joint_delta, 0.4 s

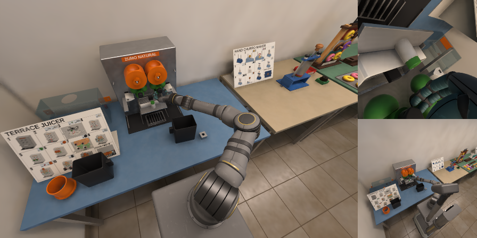R joints 61 82 73 93 56 10 117, 677 -1 236, 100 0 0, 0 96 -29, 39, tips 12 14 105, 18 65 105, 4 65 106. Torso joints 578. Base. Camera 12 131 786, 60 -23 -77, -36 -93 0

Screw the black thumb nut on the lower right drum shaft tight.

R292171274544502283412499t500500500i500501500m500501500
